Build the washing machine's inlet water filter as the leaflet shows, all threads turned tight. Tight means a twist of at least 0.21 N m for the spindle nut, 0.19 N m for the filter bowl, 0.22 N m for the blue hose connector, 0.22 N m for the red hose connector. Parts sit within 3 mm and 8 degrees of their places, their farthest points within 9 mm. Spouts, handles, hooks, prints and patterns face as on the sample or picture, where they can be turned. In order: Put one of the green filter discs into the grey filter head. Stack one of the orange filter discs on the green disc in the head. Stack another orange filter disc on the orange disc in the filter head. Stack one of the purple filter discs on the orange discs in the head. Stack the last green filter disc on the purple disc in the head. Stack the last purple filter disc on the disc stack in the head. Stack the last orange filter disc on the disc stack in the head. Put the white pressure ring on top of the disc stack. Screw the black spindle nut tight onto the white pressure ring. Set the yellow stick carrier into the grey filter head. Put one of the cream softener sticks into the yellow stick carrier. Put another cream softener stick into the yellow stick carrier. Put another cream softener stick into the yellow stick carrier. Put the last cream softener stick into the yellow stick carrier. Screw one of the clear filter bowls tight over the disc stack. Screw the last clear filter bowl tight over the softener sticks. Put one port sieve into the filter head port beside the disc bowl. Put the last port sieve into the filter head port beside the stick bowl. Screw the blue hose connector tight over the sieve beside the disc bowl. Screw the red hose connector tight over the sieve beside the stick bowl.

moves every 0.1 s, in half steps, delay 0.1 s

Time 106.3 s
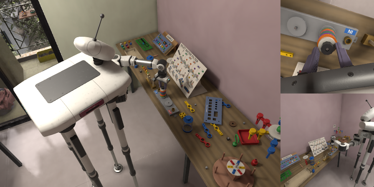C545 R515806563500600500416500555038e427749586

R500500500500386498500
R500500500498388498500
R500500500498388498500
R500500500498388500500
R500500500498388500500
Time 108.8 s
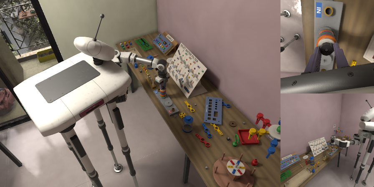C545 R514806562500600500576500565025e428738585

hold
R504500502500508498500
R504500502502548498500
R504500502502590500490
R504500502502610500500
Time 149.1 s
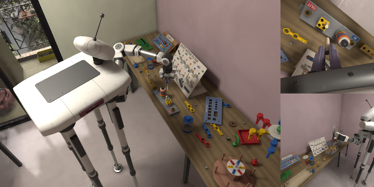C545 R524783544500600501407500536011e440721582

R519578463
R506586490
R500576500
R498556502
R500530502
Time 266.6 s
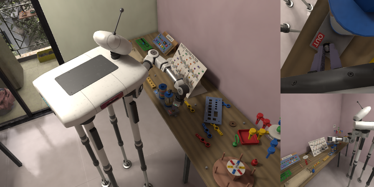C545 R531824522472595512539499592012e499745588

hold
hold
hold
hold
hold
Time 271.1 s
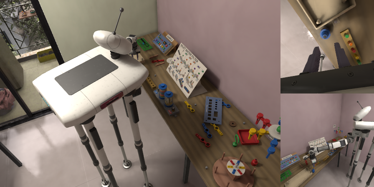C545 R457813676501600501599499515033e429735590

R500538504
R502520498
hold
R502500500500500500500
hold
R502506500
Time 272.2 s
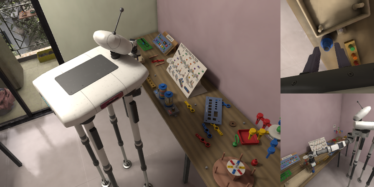C545 R457825677500600500598500521033e434744592

hold
hold
R500500500500500500475
hold
hold
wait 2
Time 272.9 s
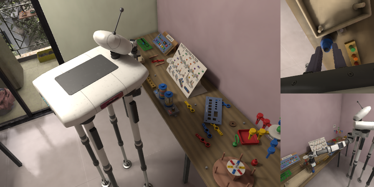C545 R457825677500600500598500521016e434745592

hold
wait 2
R500476500
R500448498
R504416492500502500500
R509402480500506500500
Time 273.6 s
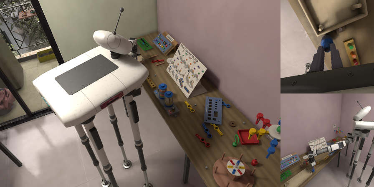C545 R457820677500600500598500521015e433741592

R529424447500516500500
R546458413498526500500
R555484395498532500500
R559496390498534500500
R559502388498536500500e453486469
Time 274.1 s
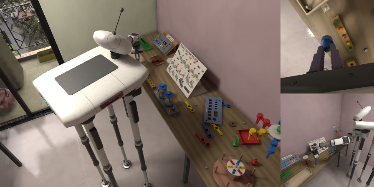C545 R466803660500600501600500503015e422723584

R559500390498534498500e453508475
R559500390498534498500e465502479
R559500390498534500500e470512485
R561500390500534500500e480512491
R559500390500534500500e492500494
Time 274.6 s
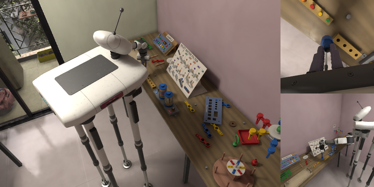C545 R481803630500600500596500471015e412721577

R559498388498536500500
R559498388498534500500e502516508
R561500390498534500500e506526516
R561500392498534498500
R557500392498534500500
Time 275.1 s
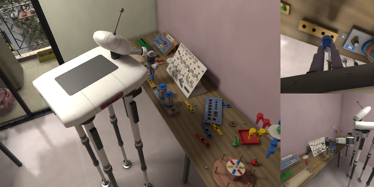C545 R497803600500600501582501442015e412724578

R551506401500530500500
R532524439498520500500
R513538478
R502528498
R500510500
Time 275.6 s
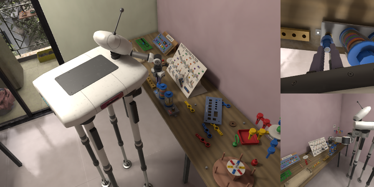C545 R507807580499600500567500426015e420725583

hold
hold
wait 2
R498500502
R498500504
hold
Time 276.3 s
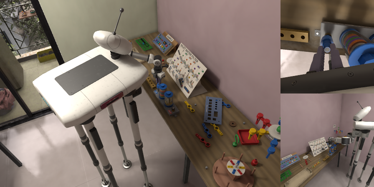C545 R507808580500600500567500426015e420725583

hold
hold
R502506496502500498500
R504512494
R504516494
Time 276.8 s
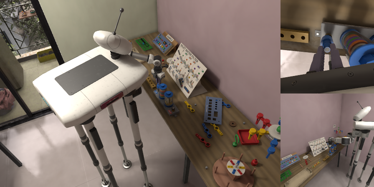C545 R507809580501600500567500426015e420725583

R504516496
R502516498
R500514500
R500514500
R500512500
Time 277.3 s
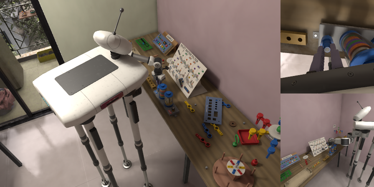C545 R508813580501600500567500426015e421728585

R498510500
hold
hold
R502498500
R502492500
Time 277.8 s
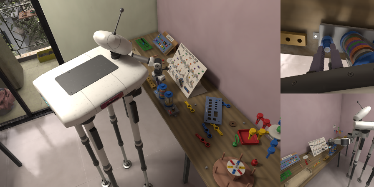C545 R508815580501600500567500426015e421728585

hold
R500498502
hold
R498500502
R496500500
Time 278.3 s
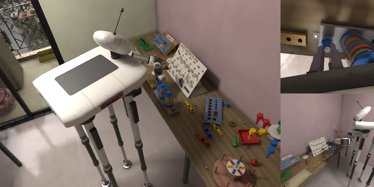C545 R508814580501600500567500426015e422728585

hold
R498500498
hold
R500500496
R502500496
hold
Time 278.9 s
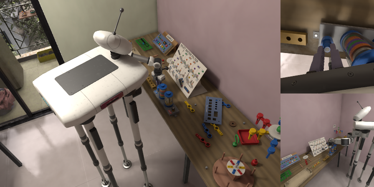C545 R507814579501600500567500426015e421728585

R504500500
hold
R502500502
hold
R500502502
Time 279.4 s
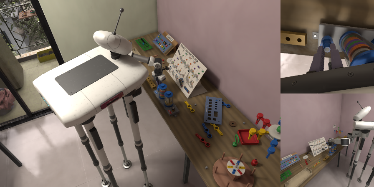C545 R508814579501600500567500426015e422728585

R498504502
R498506500
hold
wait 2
R498504502
R496502502
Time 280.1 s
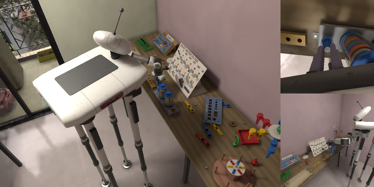C545 R508814579501600501567500426015e422728585

R496502500
hold
R500500498
R500500496
R502500498
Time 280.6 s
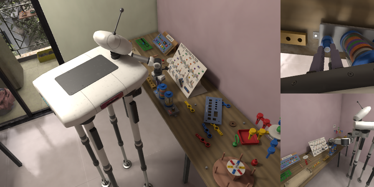C545 R507814580501600500567500426015e421728585

hold
R504500500
R504502500
R502502502
hold
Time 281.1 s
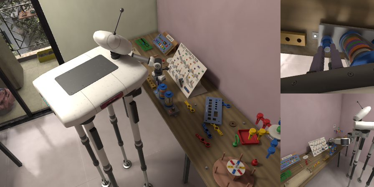C545 R508815579500600501567500426015e422728585

R500500502
R498500504
hold
R498500502
R498500500
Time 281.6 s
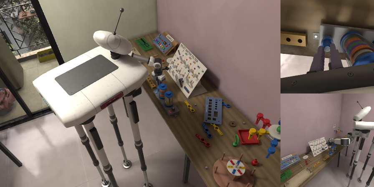C545 R508815580501600500567500426014e422728585

R498500498
hold
R502502498
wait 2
R502504498
R502508498500508500500
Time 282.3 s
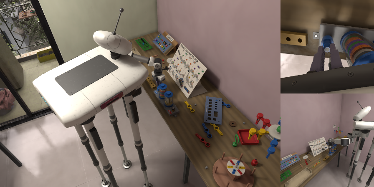C545 R508815580500600501567500426014e422728585

R502508498500546500500
R502508498500588502500
R500508498500610502500
R500508500500614502500
R500508500500614502500
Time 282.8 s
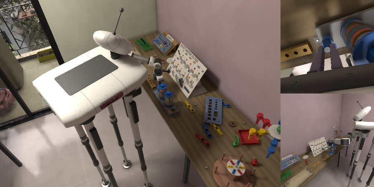C545 R508815580500600501519501402014e422729585

R500508500500614502500e496514502
R502508500502612502500e496518504
R502508502502612502500e498514504
R502508502500614502500e498504502
R502506502500614500500e500506500
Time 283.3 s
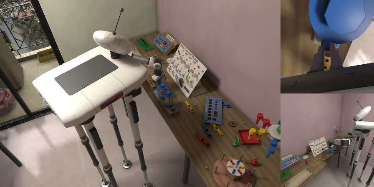C545 R508815579500600501425501434014e421731585

R502506504500614500500
R502506504502614500500
R504506504502614500500
R504506504502614502500
R504506504502612502500
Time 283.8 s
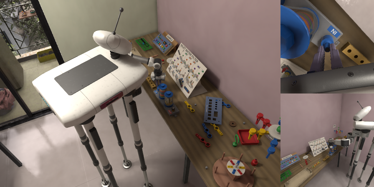C545 R507815579500600500406500533014e420731585

R506506504502612500500e498510502
R506506502502614500500
R506506502502606498500
R506504502500568498500
R506504502500526498500
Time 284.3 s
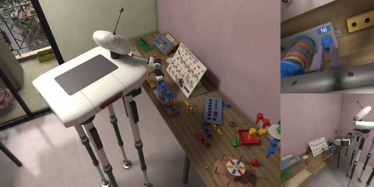C545 R507815579500600501479499598014e421732585

hold
hold
R506504500500500498514
hold
hold
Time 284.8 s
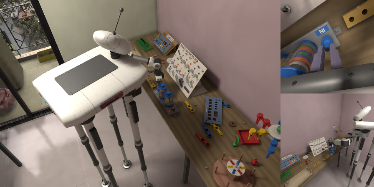C545 R507815579500600500490500600014e421732585

R504504500
hold
hold
R500500500500474500500
R500500500500428498500
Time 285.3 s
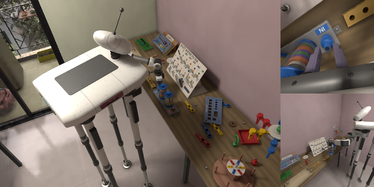C545 R508816579500600500488500599028e421732586

R500500500500394498500
R500500500498384498500
R500500500498382498500
R500500500498382498500
R500500500500382498500e500502500
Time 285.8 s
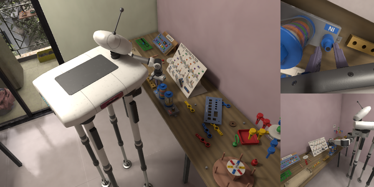C545 R508815580501600501410500544028e421731585

R500500500500382500500
R500500500498382498500
R500500500498382498500
R500500500498382498500
R500500500500384498500
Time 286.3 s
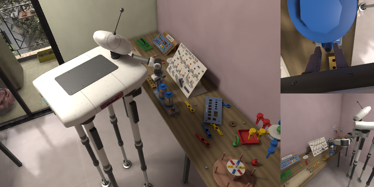C545 R508815579500600500421500439028e421731585

R500502502500384498500
R500500500500382498500
R500500500498382498500
R500500500498382498500
R500500500500382498500
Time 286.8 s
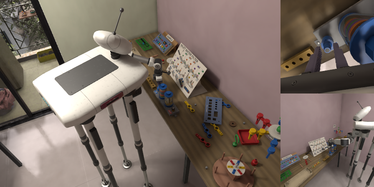C545 R508816580501600500518500402028e422729585

R500500500500382498500
R500500500498382498500
R500500500498382498500e500500500
R500500500500382498500
R500500500500382498500
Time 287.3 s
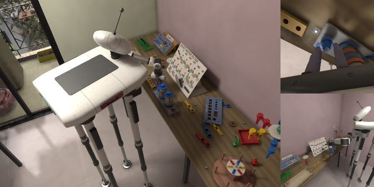C545 R508816580501600500596499473028e422728585

R500500500498382498500
R500500500498384498500
R500500500498384500500
R500500500498382500500
R500500500500408498500
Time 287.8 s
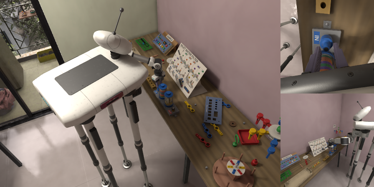C545 R508815580500600500568500573028e423726585

R500500500500456498500
R500500500500488500480
hold
hold
hold
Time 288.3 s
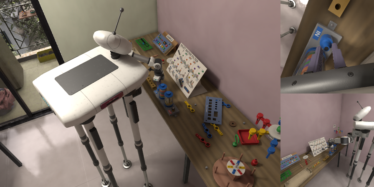C545 R508816579500600500542499591016e423725585

R500500502
hold
R500500502500528500500
R500500502502574502500
R500500502502606502500e496512502
R500500504502618500500
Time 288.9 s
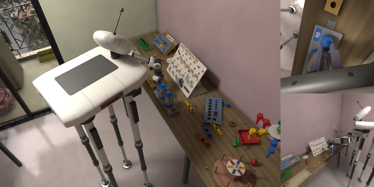C545 R508816579500600500563500577015e423725585

R502500504502620500500
R502500504502620500500
R502500504502620500500
R504500504502620500500
R504500504502620500500
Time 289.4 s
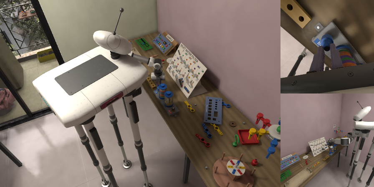C545 R507816579500600500598500479015e422728585

R506500504502620500500
R506500504502620500500e498512502
R506500504502620498500
R508502502502620498500
R508502502502620498500
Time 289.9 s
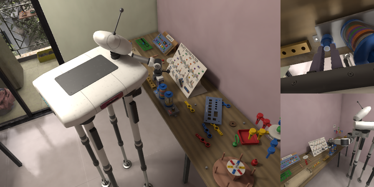C545 R507816579499600500525500403015e421729585

R508502500500620500500
R508502500500620500500
R508502500500620500500
R506502498500620500500
R506502498500620500500e496514502
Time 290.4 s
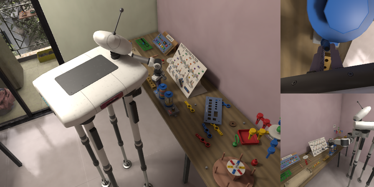C545 R507816580499600501425500434015e422730585

R506502498500620500500
R506502498498620500500
R504502496498620500500
R504502496500620500500
R502502498502620502500
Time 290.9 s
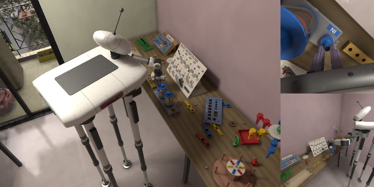C545 R507816580500600501408500538014e421731585

R502502498500620502500
R502502498500620502500
R502502498500592502500
R500502500500544500500
R500502500500512500500
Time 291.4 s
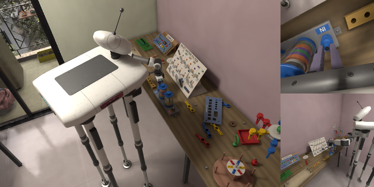C545 R508816580500600500486500599014e421732586

hold
hold
R500502500500498500513
hold
hold
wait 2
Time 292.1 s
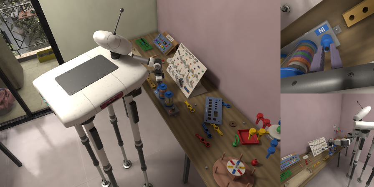C545 R508816580500600500491500600017e421732586

hold
R500500500500474500500
R500500500500428498500e498506500
R500500500500394498500
R500500500500382498500
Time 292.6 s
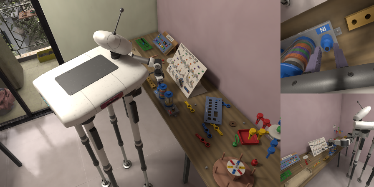C545 R508816580500600501467500594027e421732586

R500500500498382498500
R500500500498382498500
R500500500498382498500
R500500500500382498500
R500500500500382498500
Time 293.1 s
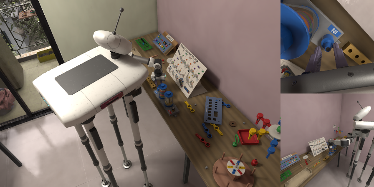C545 R508816580501600500401501513027e421732586

R500500500498382498500
R500500500498382498500
R500500500500382498500
R500500500500382498500
R500500500498382498500
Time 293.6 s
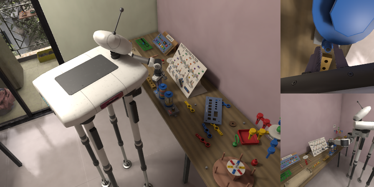C545 R508816580501600501444501417027e421730585

R500500500498382498500
R500500500500382498500
R500500500500382498500
R500500500498382498500
R500500500498382498500e500502500
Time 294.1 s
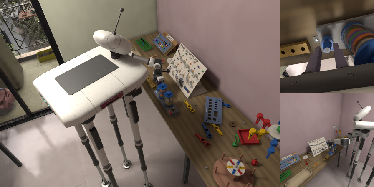C545 R508816580501600501550500413027e422729585

R500500500500382498500
R502500500500384498500
R500500500498384498500
R500500500498382498500
R500500500500382500500
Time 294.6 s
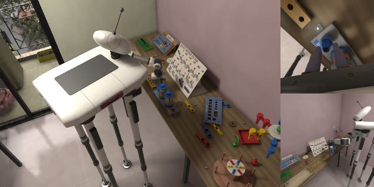C545 R508816580501600500600499505027e422728585

R500500500500382500500
R500500500500382498500
R500500500498408498500
R500500500498454498500
R500500500500488500480
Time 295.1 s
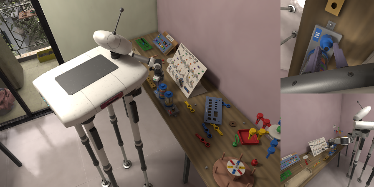C545 R508816580501600501547499588027e423726585

hold
hold
hold
hold
hold
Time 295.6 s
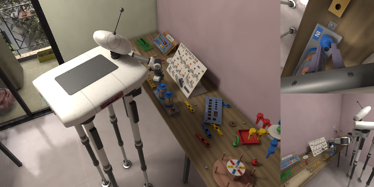C545 R508816579500600500542499591016e423726585

hold
hold
R500500502500526500500
R500500502500574500500
R500500502502608500500
R500500502502618502500e496512502
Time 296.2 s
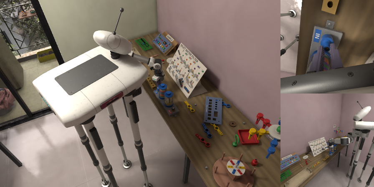C545 R508816579500600500571500571015e423726585

R502500504502618502500
R502500504502620500500
R502500504502620500500
R504500504502620500500
R504500504502620500500
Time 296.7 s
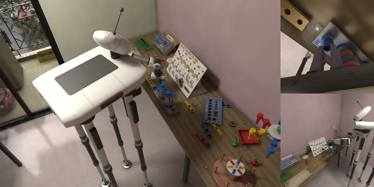C545 R507816579500600500595500469015e422728585

R506500504502620500500
R506500504502620498500
R506500504502620498500e496514500
R506500502502620498500
R506502502500620500500
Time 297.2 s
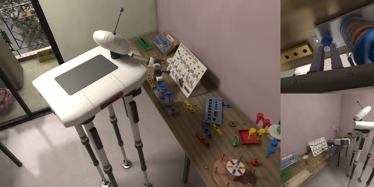C545 R507816579500600501515501401015e422730585

R506502500500620500500
R506502500500620500500
R506502500500620500500
R506502498500620500500
R506502498500620500500e500512502
